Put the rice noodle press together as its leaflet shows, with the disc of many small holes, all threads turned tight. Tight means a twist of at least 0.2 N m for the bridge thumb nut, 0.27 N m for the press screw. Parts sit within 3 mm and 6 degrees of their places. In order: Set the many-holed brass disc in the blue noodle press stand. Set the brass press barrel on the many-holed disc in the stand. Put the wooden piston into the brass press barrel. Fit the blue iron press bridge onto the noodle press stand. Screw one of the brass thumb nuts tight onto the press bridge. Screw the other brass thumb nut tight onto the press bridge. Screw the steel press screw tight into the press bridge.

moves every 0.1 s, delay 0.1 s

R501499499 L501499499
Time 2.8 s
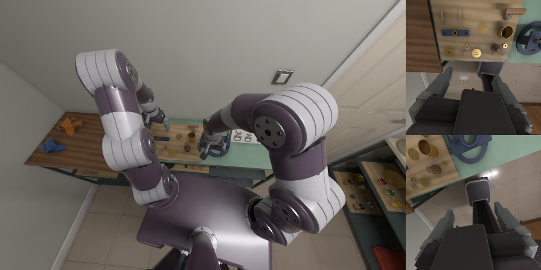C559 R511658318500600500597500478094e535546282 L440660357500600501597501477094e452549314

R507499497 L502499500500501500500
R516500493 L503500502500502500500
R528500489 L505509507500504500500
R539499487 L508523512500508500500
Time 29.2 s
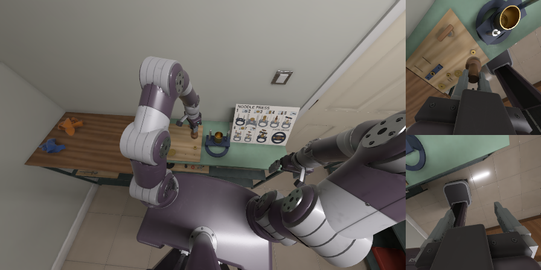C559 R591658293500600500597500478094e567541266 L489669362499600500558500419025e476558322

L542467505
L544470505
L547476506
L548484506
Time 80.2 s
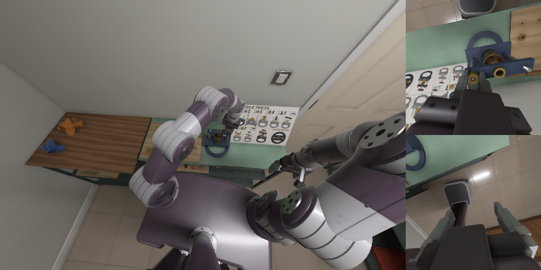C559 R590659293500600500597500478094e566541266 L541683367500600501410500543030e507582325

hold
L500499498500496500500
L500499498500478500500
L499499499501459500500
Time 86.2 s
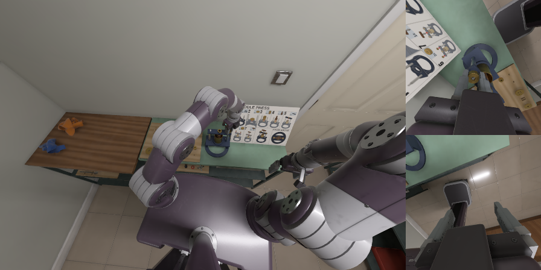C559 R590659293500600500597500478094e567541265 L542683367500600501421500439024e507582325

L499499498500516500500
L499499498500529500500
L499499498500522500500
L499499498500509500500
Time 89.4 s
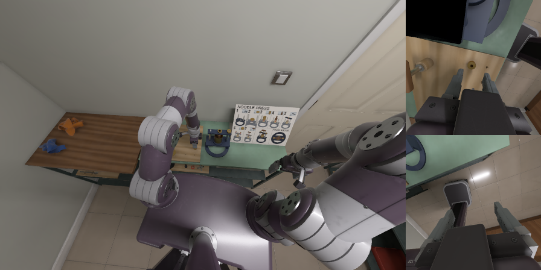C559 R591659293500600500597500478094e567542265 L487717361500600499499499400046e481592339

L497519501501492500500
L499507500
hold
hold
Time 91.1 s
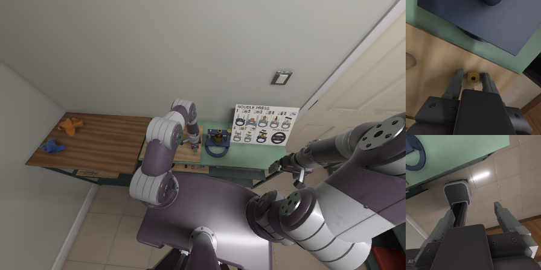C559 R590659293500600500597500478094e567542265 L486734362500600500517500401046e481610342

hold
hold
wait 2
L500488500500499500500
L500477500500498500500
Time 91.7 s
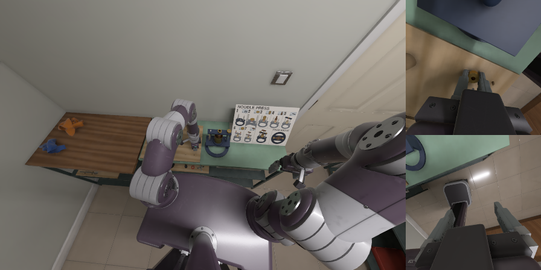C559 R590659293500600500597500478094e567542265 L486734362500600500517500401025e481610342

L500468499500492500500
L499464499500485500500
L499461500500482500500
L500461500499482500500
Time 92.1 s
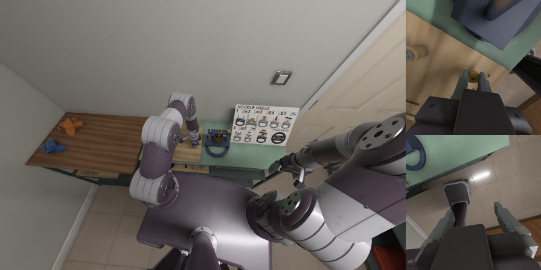C559 R590659293500600500597500478094e567542265 L486721362500600501529501404025e481598340

L500461500499482500500
L500461500499482500500
L501461500500482500500
L503461500500482500500
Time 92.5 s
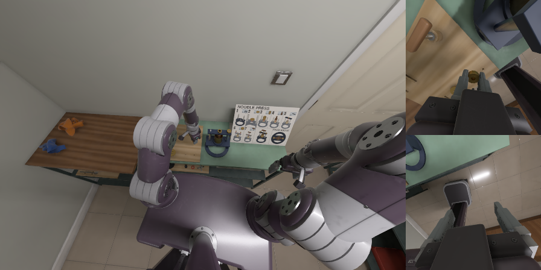C559 R590659293500600500597500478094e567542265 L486705362500600501553500415025e479583336

L506462501499482500500
L510463502499481500500
L514465503499481501500
L519467504499482500500
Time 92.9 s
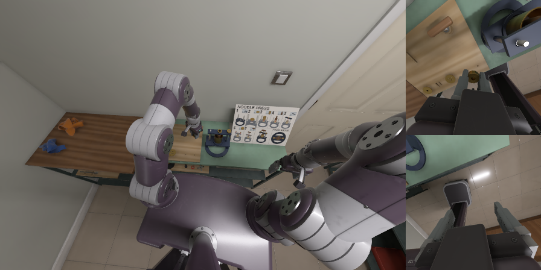C559 R591659293500600500597500478094e567542266 L489689363500600501574500433025e479571330

L525472506500482500500
L530478507500482500500
L533486507500482500500
L534492508500483500500
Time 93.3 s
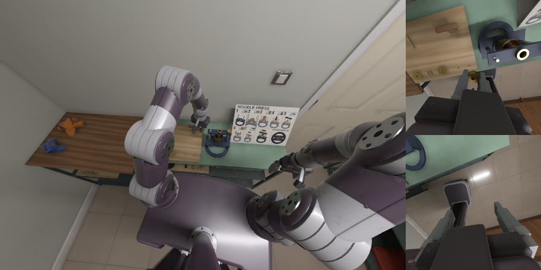C559 R591659293500600500597500478094e567542266 L499677365499600500590501456025e484565325

L530497507500486499500
L522500505500489499500
L511500502
L503499500500498499500
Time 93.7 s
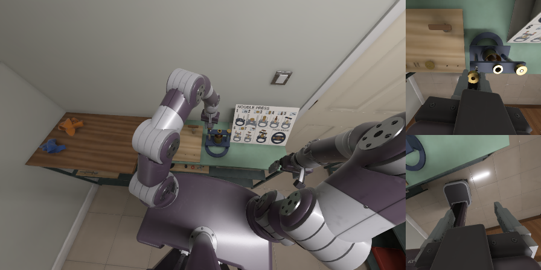C559 R590659293500600500597500478094e566542265 L512675368499600500597501476025e490568326

hold
hold
L499506499501500500500
L499512499502500500500
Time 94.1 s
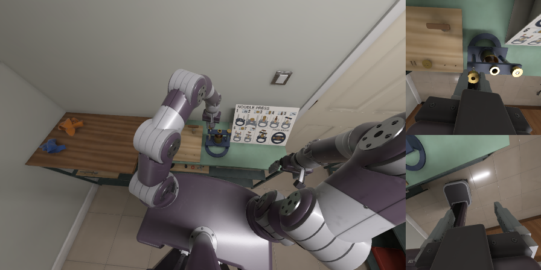C559 R590659293500600500597500478094e567542265 L513675369500600500598500478025e490568326

L499513500
L499511499
L499510499
L499511499500504500500
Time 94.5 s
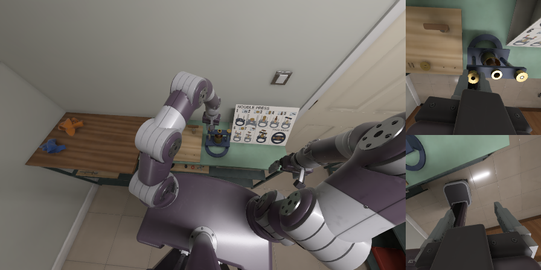C559 R590659293500600500597500478094e567542266 L513680369500600501598500478024e491571327

L499505500500522500500
L499502501500541500500
L499502501500551500500
L499502501500552500500
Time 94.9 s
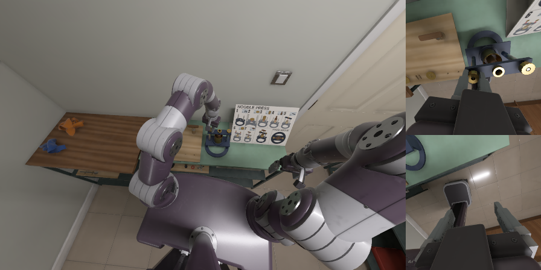C559 R590659293500600500597500478094e567542266 L513682369500600501586501449024e492573329

L499502501500553500500
L499502501500553500500
L499502501500553500500
L499502501500553500500
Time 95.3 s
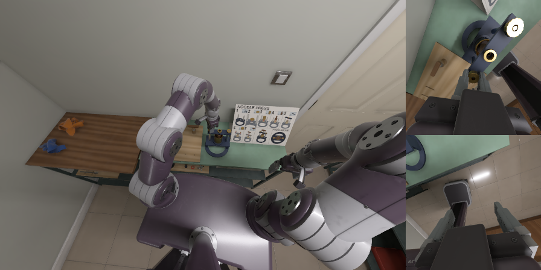C559 R590659293500600500597500478094e567542266 L513682369500600501525501403024e492573329

L499502501500553500500
L499501500500553500500
L499501500501553500500
L499501500500553500500
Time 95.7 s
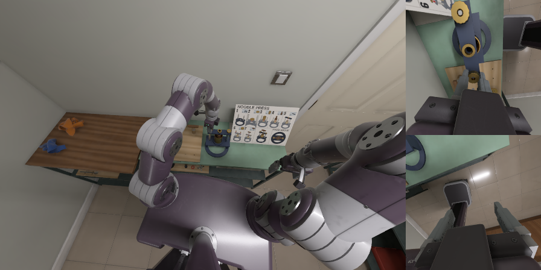C559 R590659293500600500597500478094e567542266 L513682369500600501450501414024e492573329

L499501500500553500500
L499501500501553500500
L499501500501553500500
L499501500500550500500
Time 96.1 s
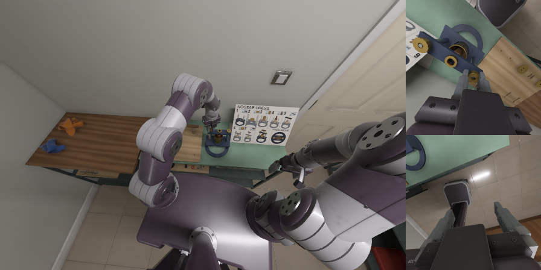C559 R590659293500600500597500478094e567542266 L513682369500600501403501474024e492573329

L499501500500531500500
L499501500501512500500
hold
hold
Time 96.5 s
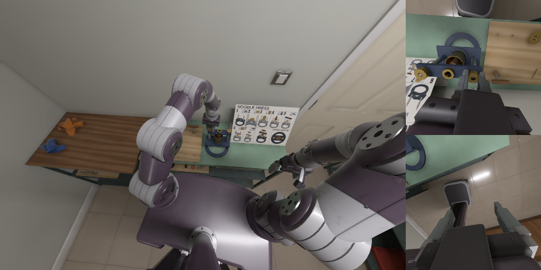C559 R590659293500600500597500478094e567542266 L513682369500600501402500522024e492573329

L499501500500500500514
hold
hold
hold
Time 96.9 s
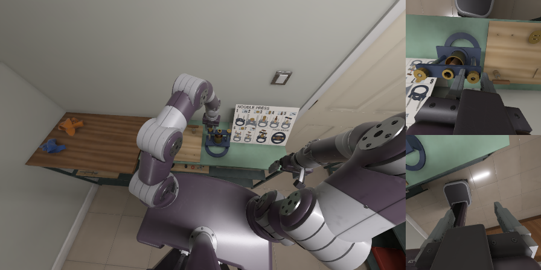C559 R590659293500600500597500478094e567542266 L513683369500600500402500522038e492574329

L499498498501496500500
L499498498501477500500
L499499499500457500500
L499499499500447500500
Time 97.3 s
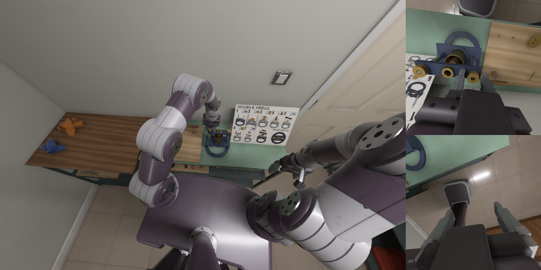C559 R590659293500600500597500478094e567542265 L513683369500600501400500507038e492573328

L499499499500445500500
L499499499500445500500
L499499499500445500500
L499499499500445499500
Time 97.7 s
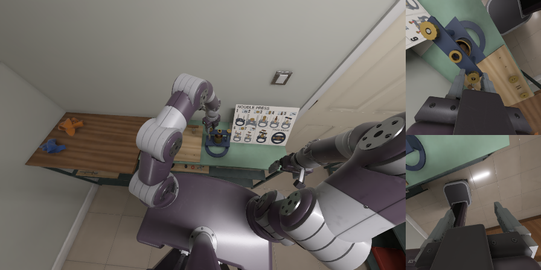C559 R590659293500600500597500478094e567542265 L513683369500600501426501433038e492573328

L499500499500445499500
L499500499500446500500
L500499499500445500500
L500499499500445500500
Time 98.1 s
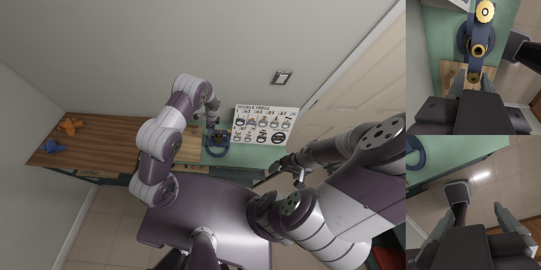C559 R590659293500600500597500478094e567542265 L513683369500600501498501400038e492573328

L499499499500446500500
L499499499500445500500
L499499499500445500500
L499500499500445499500
